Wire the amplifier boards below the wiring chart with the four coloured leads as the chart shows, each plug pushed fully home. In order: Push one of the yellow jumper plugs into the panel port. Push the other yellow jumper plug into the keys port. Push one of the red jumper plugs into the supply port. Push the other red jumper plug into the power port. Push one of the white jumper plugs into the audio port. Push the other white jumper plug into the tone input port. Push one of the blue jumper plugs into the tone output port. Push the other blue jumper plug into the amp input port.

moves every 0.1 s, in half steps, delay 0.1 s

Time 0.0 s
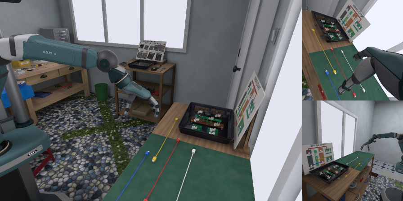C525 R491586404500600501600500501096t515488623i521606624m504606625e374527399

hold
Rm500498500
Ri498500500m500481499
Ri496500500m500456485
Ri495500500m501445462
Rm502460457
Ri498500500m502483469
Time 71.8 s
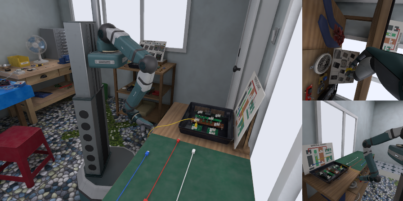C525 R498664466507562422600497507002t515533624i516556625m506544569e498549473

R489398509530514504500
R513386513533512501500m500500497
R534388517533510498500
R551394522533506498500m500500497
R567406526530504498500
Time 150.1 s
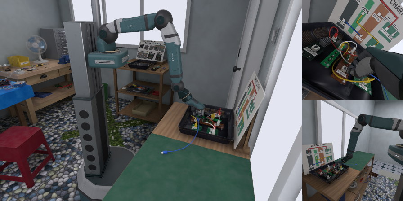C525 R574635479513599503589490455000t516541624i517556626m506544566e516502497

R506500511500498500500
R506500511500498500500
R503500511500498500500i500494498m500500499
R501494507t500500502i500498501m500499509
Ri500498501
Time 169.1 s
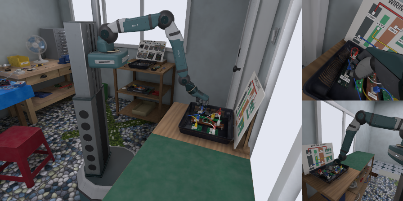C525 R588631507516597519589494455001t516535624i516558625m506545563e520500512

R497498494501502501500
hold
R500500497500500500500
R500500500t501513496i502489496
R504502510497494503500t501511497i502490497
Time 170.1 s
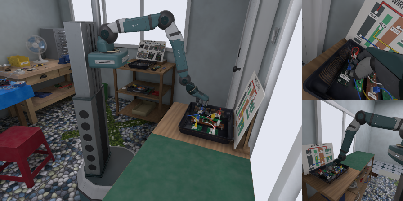C525 R589632508513598517591495458002t516535624i516558625m506545563e521502513

R496504493
R496504493t500507498
R497504494500500500500
hold
hold
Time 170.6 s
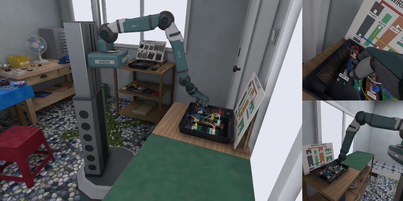C525 R588633507513598517591495458002t516535624i516559625m506545563e521502513

hold
R499506499t501516494i503484494m500499501
R499512501t502528488i505473487m500499502
R499516501t504535482i507466480m500500501
R499516501
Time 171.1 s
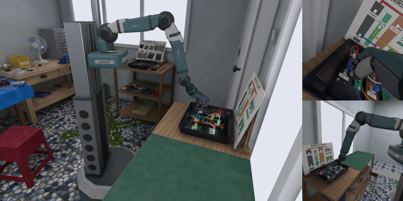C525 R588633507514598517591495458000t516536624i517558625m506544564e521503513

R499518501m500501499
R499518501
R497518500i507466481m500500499
R499516501
R499518501
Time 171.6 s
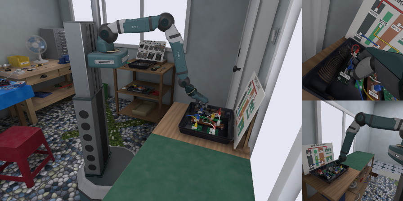C525 R588635507514598517591495458000t516537624i516557625m506545563e521504512

R497520503
hold
R497522503
hold
hold
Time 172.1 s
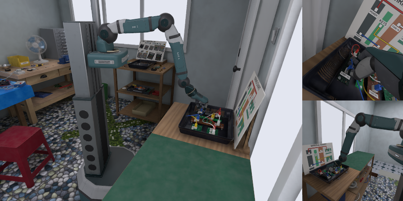C525 R588635507514598517591494458000t516537623i516558625m506545563e521505512

hold
R501508501t502518493i504481492
R500512503t499500500i500499500
Rt500498500i499502500
R499508504t500496500i498504500
Rt500489500i498510499m500500502
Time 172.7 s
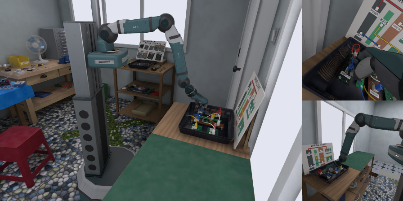C525 R588637507513598517591495458003t515535624i516561626m506545563e521505513

R499496499t500482500i498516499m500497504
R499472496t500487500i498517499m500500505
R497442489500502500500t500494501i499516500m500500506
R494410477500504497500i499514501m500500506
R483396466499506499500i500501501m500500505
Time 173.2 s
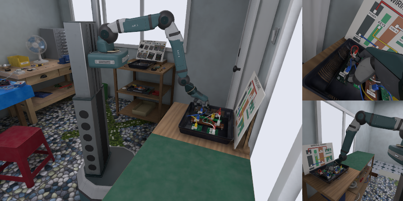C525 R587628506514598517590495457027t515519624i515579624m506544569e518495512

R461414437494510494500i500495501m500500504
R440446407491514489500i501493501
R429472392489518486500
R425486388486518486500i500498500
R422490385484520487500
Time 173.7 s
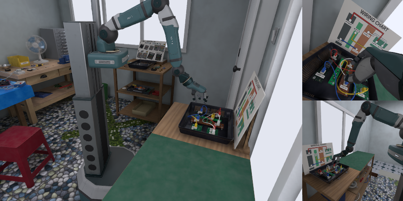C525 R574611484524597508583483448025t515519625i515575626m506544574e509482499

R422492382483520489500
R422492382481520487500
R422492382480522489500
R424492383480522492500
R424492383480522492500
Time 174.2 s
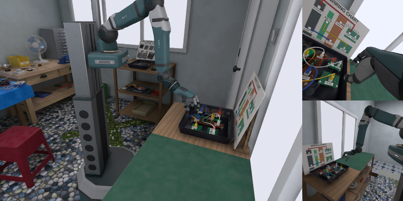C525 R554608452535593487569465437025t515519625i515575626m506544574e500483482

R424492383479522493500
R424492383479522493500
R427494389479522496500
R432494398479518496500
R447494420483514497500
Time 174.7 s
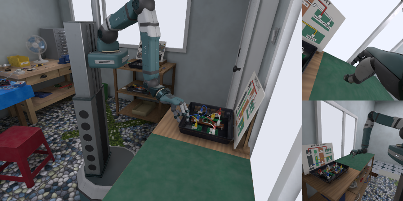C525 R537606424535587465555450433025t515519625i515575626m506544574e491487469

R461496445490510499500
R478498471494506500500
hold
hold
hold
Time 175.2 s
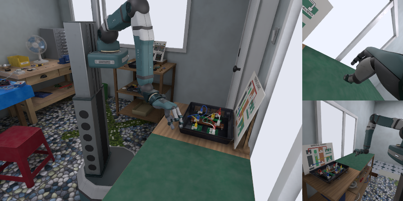C525 R529605411533583455549444434025t515519625i515575626m506544574e486490463

hold
hold
hold
hold
hold
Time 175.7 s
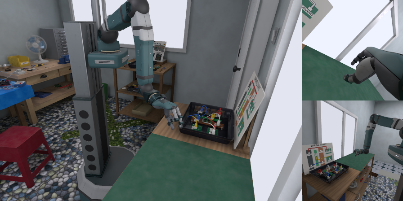C525 R529605411533583454549444434025t515519625i515575626m506544574e486490463

hold
hold
hold
hold
hold
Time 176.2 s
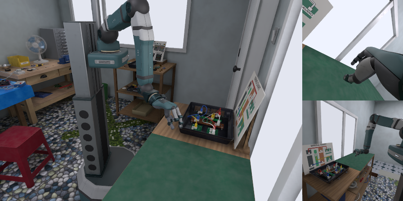C525 R529605411533583454549444434025t515519625i515575626m506544574e486490463

done
